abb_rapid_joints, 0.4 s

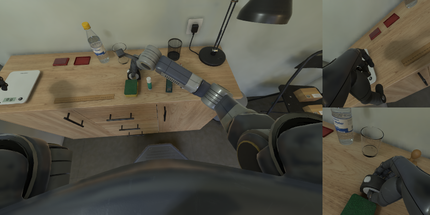R joints 4 54 -61 82 27 -68 68, 550 119 51, -2 43 -90, 100 4 0, 32, tips 15 22 124, 21 69 126, 4 69 125, -12 70 122, -27 72 109. L joints 97 69 -53 80 78 -87 -28, 370 593 146, 0 0 -100, -100 0 0, 28, tips 16 -17 107, 16 -77 107, 6 -44 74, -9 -40 66, -21 -39 59. Torso joints 495. Camera 94 -2 535, 43 -3 -90, -8 -100 0
T_ROB_R: MoveAbsJ [4.4,53.8,-61.4,81.6,26.7,-68.1,68.3], vmax, fine, tool0;
T_ROB_R: g_MoveTo 32.3;
T_ROB_R: Set_thumb [15.2,21.9,124.2];
T_ROB_R: Set_index [20.9,69.1,125.5];
T_ROB_R: Set_middle [4.2,69.2,125.3];
T_ROB_R: Set_ring [-12.4,70.0,121.8];
T_ROB_R: Set_little [-27.5,71.7,109.3];
T_ROB_L: MoveAbsJ [97.1,68.9,-52.6,80.0,77.6,-87.3,-28.3], vmax, fine, tool0;
T_ROB_L: g_MoveTo 28.2;
T_ROB_L: Set_thumb [16.3,-17.1,106.8];
T_ROB_L: Set_index [16.0,-77.0,107.3];
T_ROB_L: Set_middle [6.0,-43.8,73.9];
T_ROB_L: Set_ring [-9.4,-39.9,65.7];
T_ROB_L: Set_little [-21.1,-38.7,59.2];
Set_torso [495.4];

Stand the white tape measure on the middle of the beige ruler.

T_ROB_R: g_MoveTo 14.5;
T_ROB_R: Set_thumb [15.7,30.8,122.8];
T_ROB_R: Set_index [21.0,63.5,124.2];
T_ROB_R: Set_middle [4.2,65.5,124.5];
T_ROB_R: Set_ring [-12.4,62.9,121.8];
T_ROB_R: Set_little [-27.5,64.9,109.3];
T_ROB_L: g_MoveTo 28.4;
T_ROB_L: Set_thumb [15.4,-16.6,106.4];
T_ROB_L: Set_index [15.7,-77.4,107.2];
T_ROB_L: Set_middle [6.0,-43.8,73.7];
T_ROB_L: Set_ring [-9.4,-40.0,65.8];
T_ROB_L: Set_little [-20.8,-38.7,58.7];
